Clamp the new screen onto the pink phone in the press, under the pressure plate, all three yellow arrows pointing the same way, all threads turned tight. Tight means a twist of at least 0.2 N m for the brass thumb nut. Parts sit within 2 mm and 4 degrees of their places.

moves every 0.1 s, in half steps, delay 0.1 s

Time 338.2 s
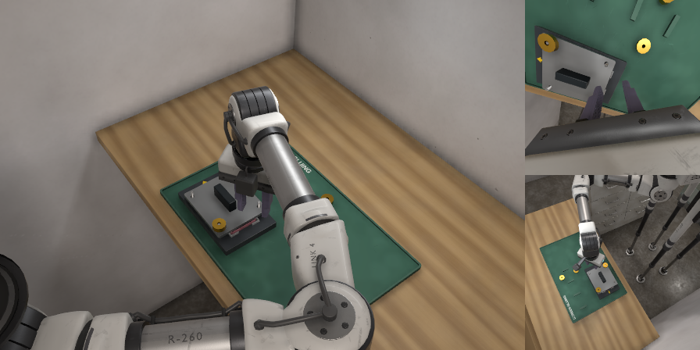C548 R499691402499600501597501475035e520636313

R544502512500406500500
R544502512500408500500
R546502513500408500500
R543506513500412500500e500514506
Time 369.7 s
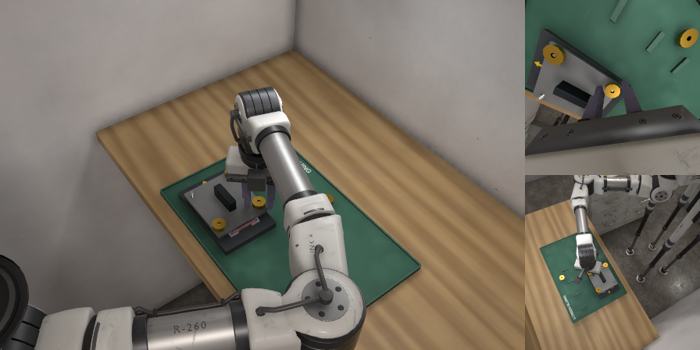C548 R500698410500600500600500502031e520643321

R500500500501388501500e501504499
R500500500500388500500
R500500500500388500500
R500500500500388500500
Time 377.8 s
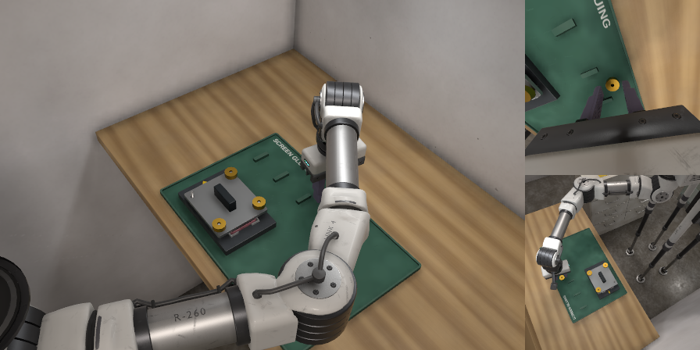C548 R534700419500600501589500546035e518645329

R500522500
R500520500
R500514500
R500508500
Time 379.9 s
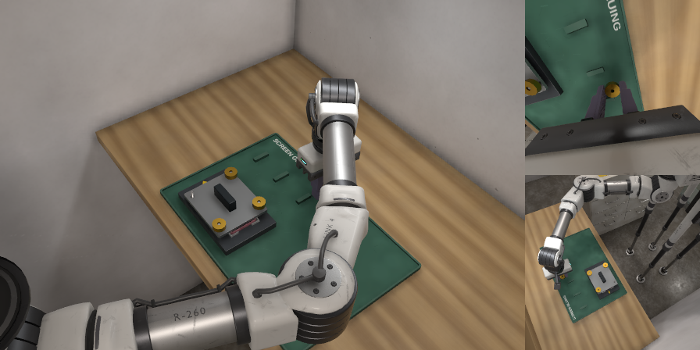C548 R531697419500600501583500556024e518643329

R431470497500416500500e501494493
R428488497499414501500
R428498497499414501500
R429502499500414500500
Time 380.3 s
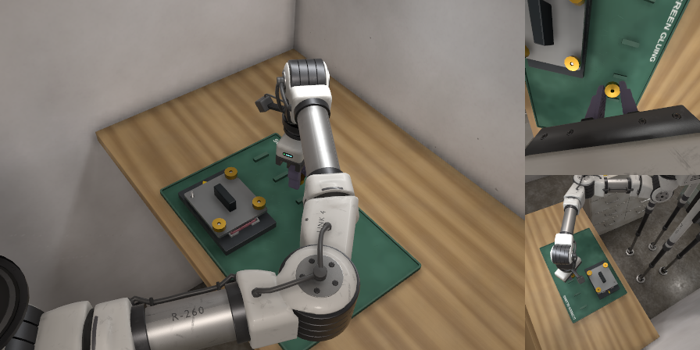C548 R517689418500600501537499593024e518640328

R429500499500412500500
R428500497499412501500
R429500496499412501500
R429500496499414501500
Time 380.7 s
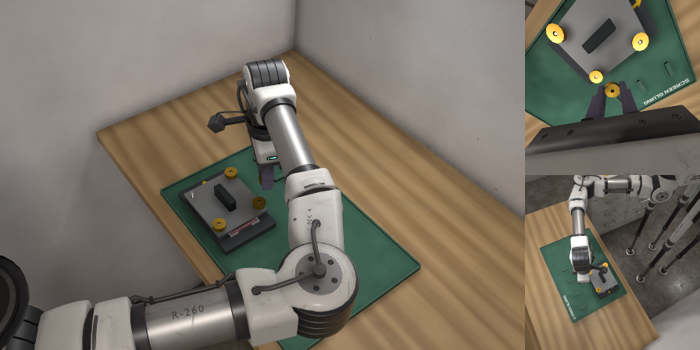C548 R501689418500600501472500596024e518640329

R428500497500414500500e496508516
R429500499500412500500e496510518
R429498499500412500500e493506524
R429498499499414501500
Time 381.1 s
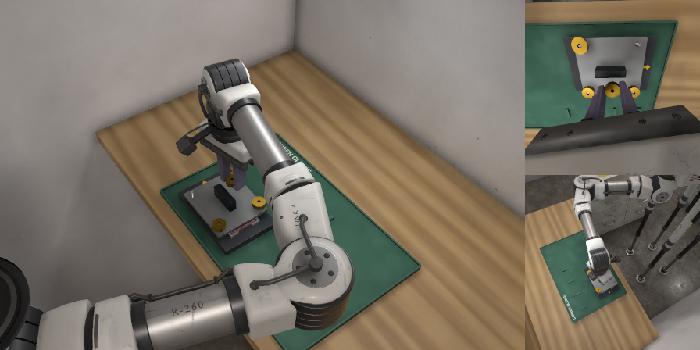C548 R486689417500600501420500559024e517641332

R432502496499418501500
R441500499500426500500
R455508498500446500500
R473516499500468500500
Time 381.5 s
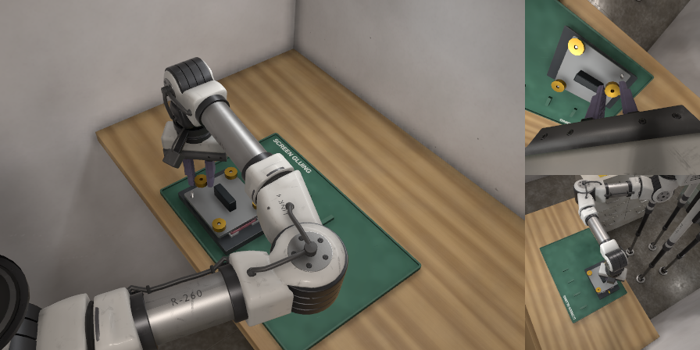C548 R471689416500600501400500503024e516641338

R489516500500486503500
R497514500
R501508499500500500500
hold
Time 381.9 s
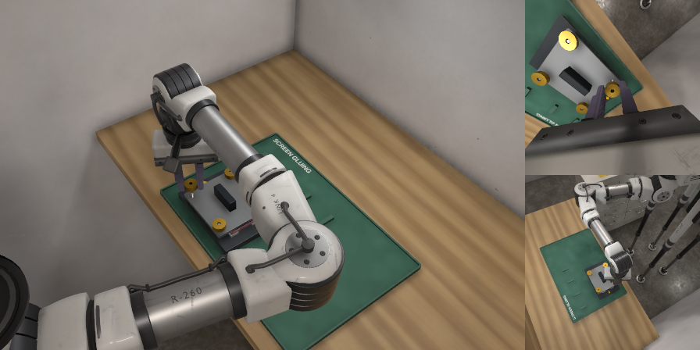C548 R468692416499600501401499488024e515643339

hold
R500504500
R500506500
R500508500
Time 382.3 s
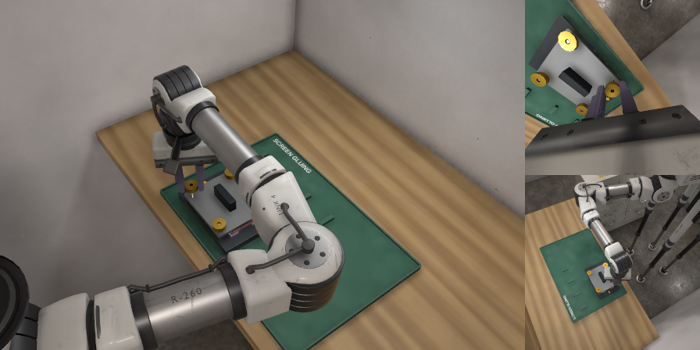C548 R468693416500600501401500488024e515643339

R500506500
R500506500
hold
R500502500
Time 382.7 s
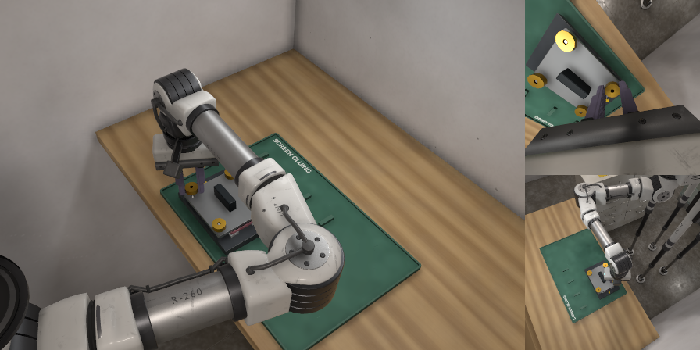C548 R468695416500600501401500488024e515644339

hold
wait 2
R500504500
R500508500
R500510500
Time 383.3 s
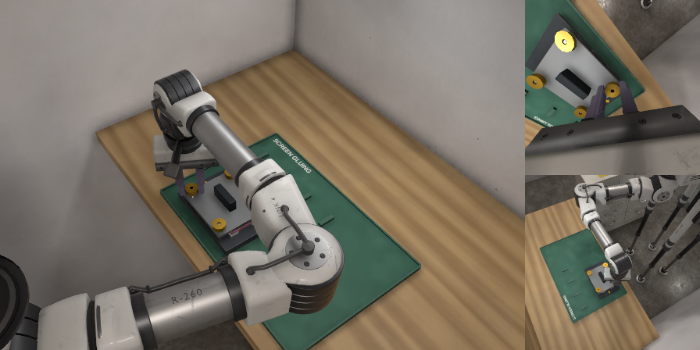C548 R468695416500600501401500488024e515644339

R500506500500506500500
R500504500500540500500
R500502500500578500500e500504500
R500502500500602500500
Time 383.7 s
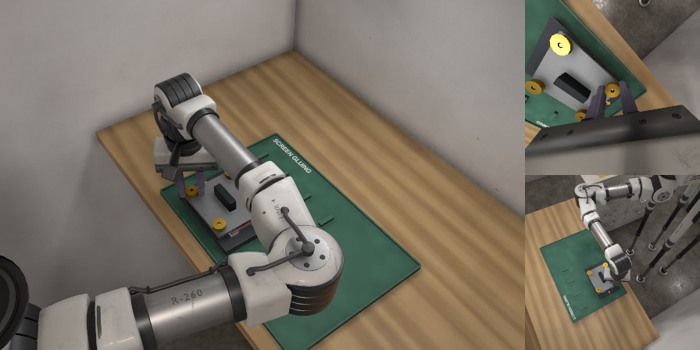C548 R468697416500600501400500500024e515645339

R500502500500610500500
R500502500500612500500e500504500
R500502500500612500500
R500502500500612500500
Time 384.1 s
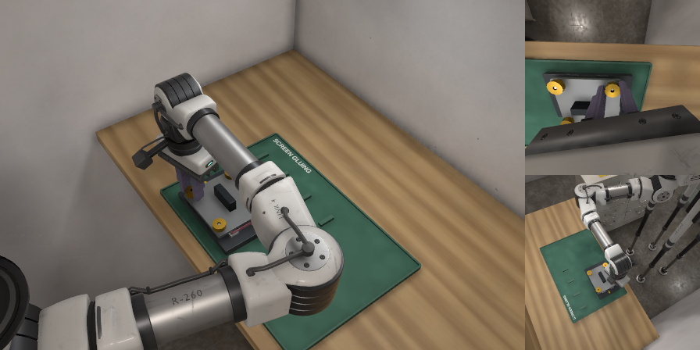C548 R468697416500600501429499571024e515645339

R500502500500612500500e499506501
R500502500500612500500
R499502501500612500500
R499502501500612500500
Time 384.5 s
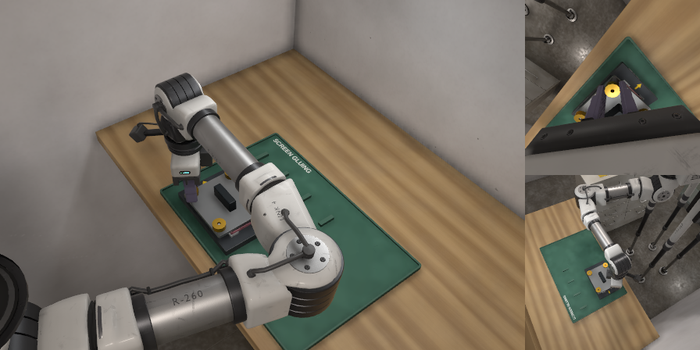C548 R468697416499600501505499600024e515646339

R499502501500612500500
R499502501500612500500
R499502501500612500500e500508500
R499502501500612500500
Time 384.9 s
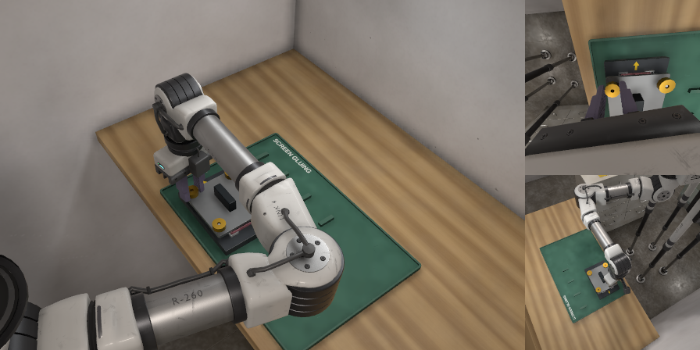C548 R468697416499600501577500564024e515645339

R499502501500612500500
R499502501500612500500
R499502501500612500500
R499502501500612500500
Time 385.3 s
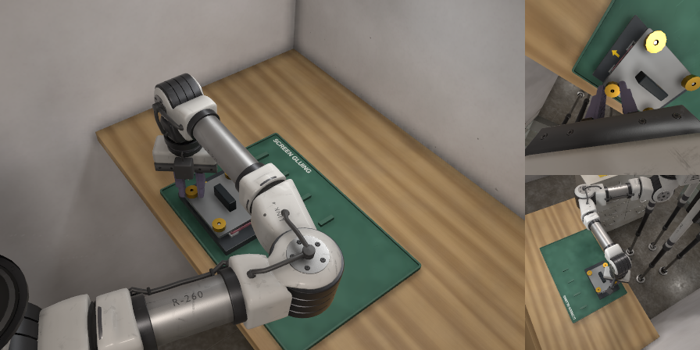C548 R468697416499600501599501486024e515646339

R499502501500612500500e500508500
R500502503500612500500
R501502501500612500500
R501502501500612500500
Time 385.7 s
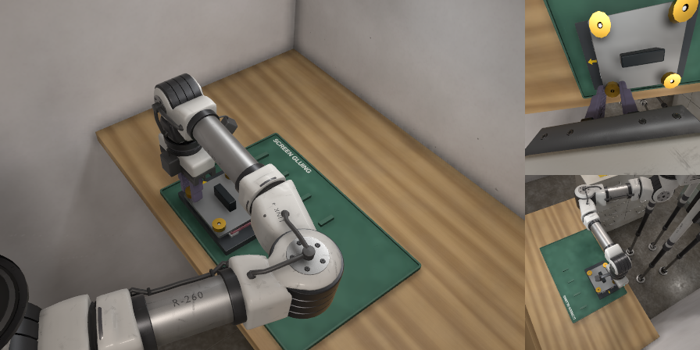C548 R468697416499600501556501417024e515647339

R501502501500610500500
R501502501500606500500
R501502501500596500510e500504500
R500502500500562500507
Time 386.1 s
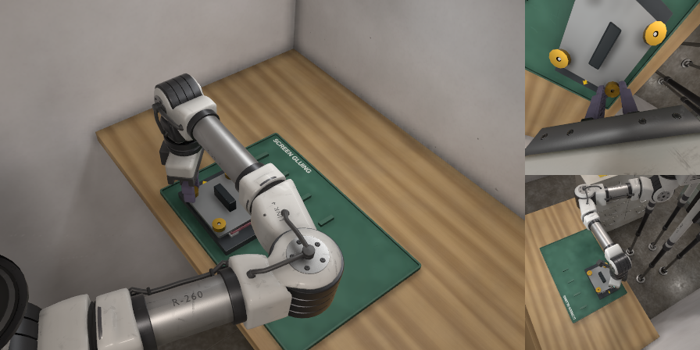C548 R468697416499600501479501402024e515646339

R500502500500526500500
hold
hold
hold
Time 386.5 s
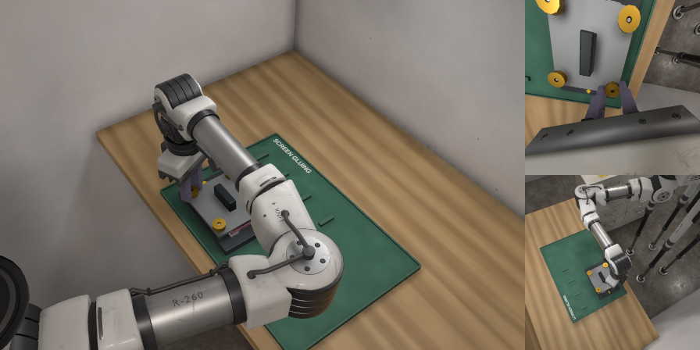C548 R468697416499600501452501412024e515647339

hold
hold
hold
R500500500500464500500
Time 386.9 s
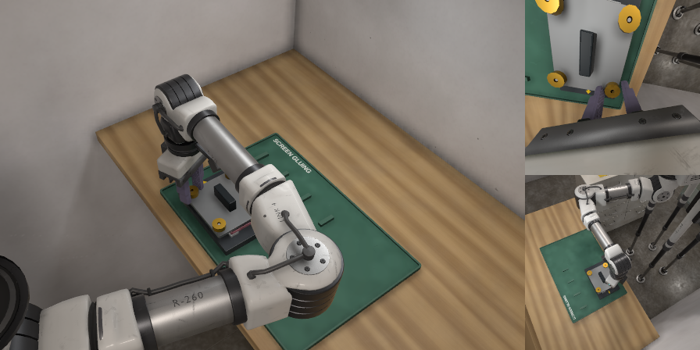C548 R468697416499600501452500412031e515647339

R501500501500426500500
R501500501500402500500
R500500500500392500500e500502500
R499500499500388500500
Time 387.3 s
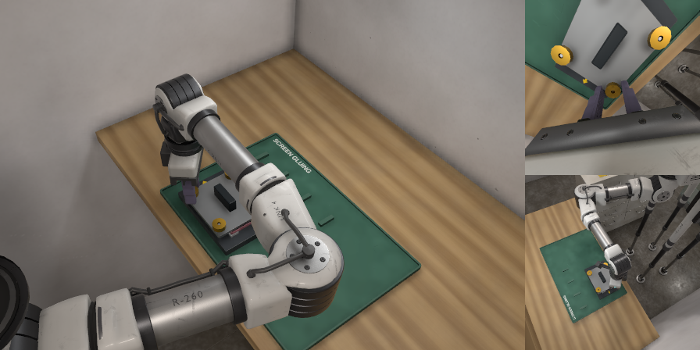C548 R468697416499600501506501400031e515646339

R499500501500388500500
R500500500500388500500
R500500500500388500500e500502500
R500500500501388501500
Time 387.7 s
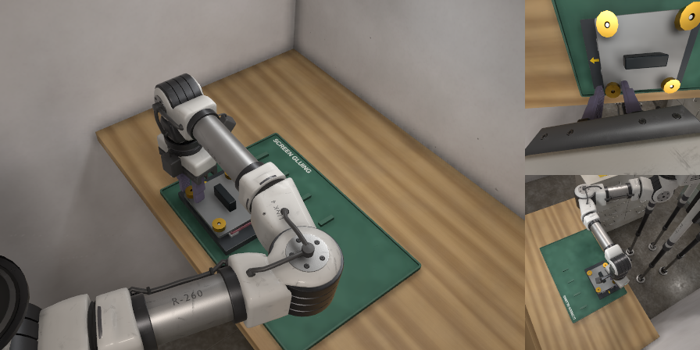C548 R468697416499600500578501437031e515646339

R500500500501388501500
R500500500500390500500
R500500500500388500500e500504500
R500500500500388500500
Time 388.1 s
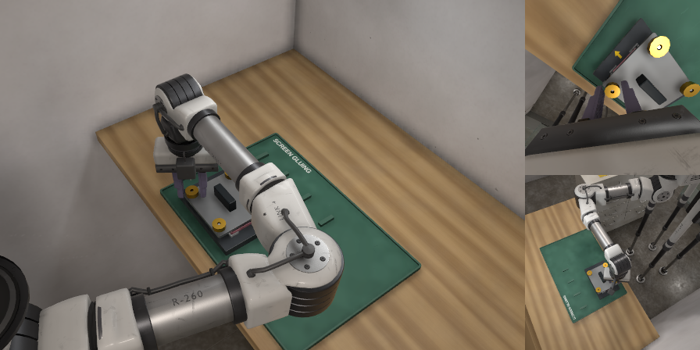C548 R468697416499600501599501515031e515646339

R500500500500388500500
R500500500500388500500
R500500500500388500500
R500500500500388500500e500504500
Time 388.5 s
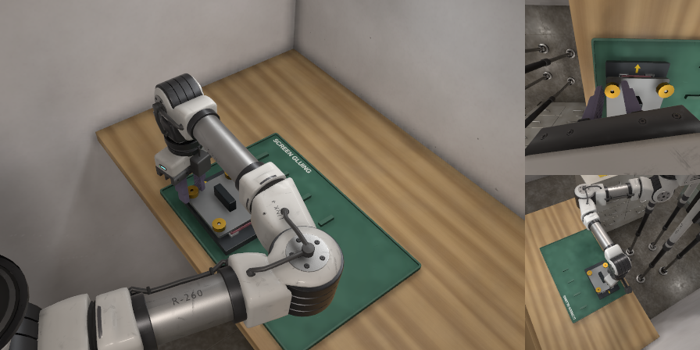C548 R468697416499600500555500583031e515646339

R500500500500388500500
R500500500500388500500
R500500500500388500500
R500500500500388500500
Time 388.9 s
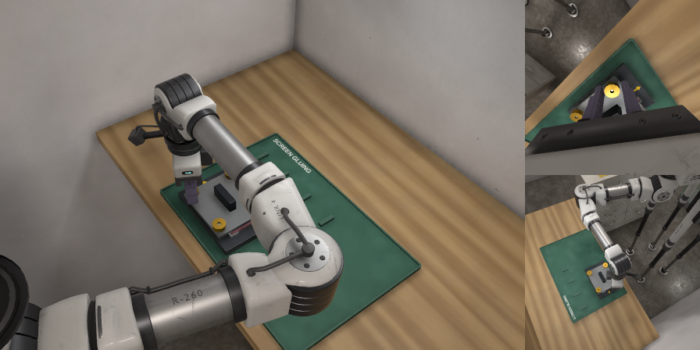C548 R468697416500600501476499597031e515646339

R500500500500388500500e500502500
R500500500500388500500
R500500500500390500500
R500500500500398500500
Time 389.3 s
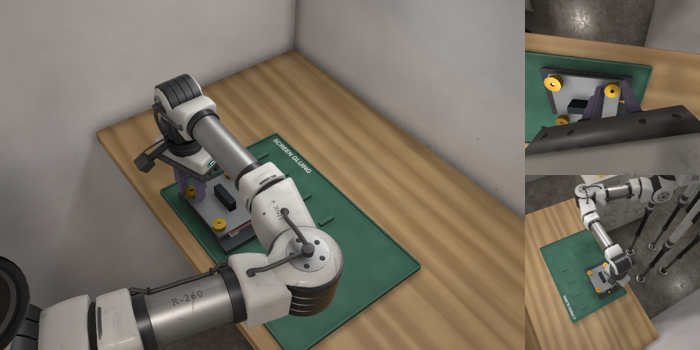C548 R468697416500600501412499547031e515646339

R500500500500412500487
R500500500500446500500e499506501
R500500500500478500500
hold
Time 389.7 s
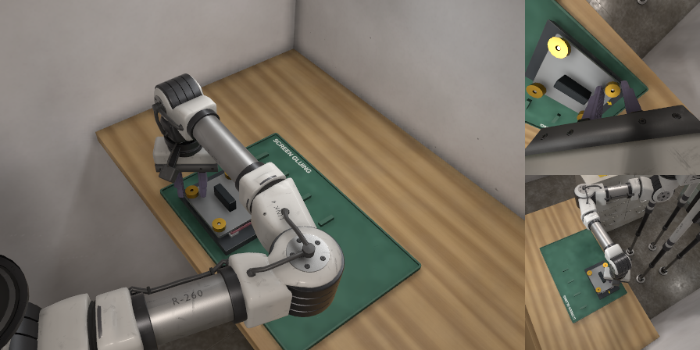C548 R468697416499600501400499497031e515645339

hold
hold
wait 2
R500502500500538500500
R500502500500576500500
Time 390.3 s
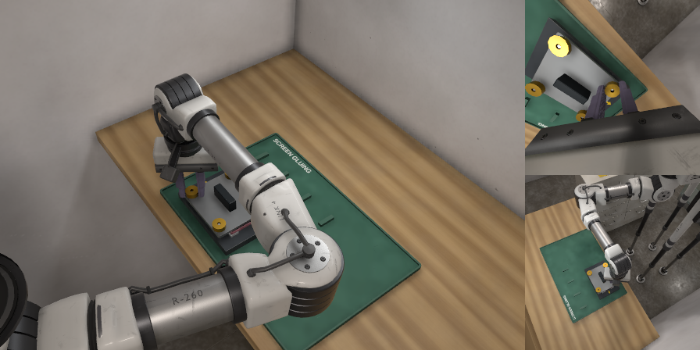C548 R468697416499600501400500496024e515646339

R500502500500598500500
R500502500500606500500
R500502500500610500500
R500502500500612500500e500506500
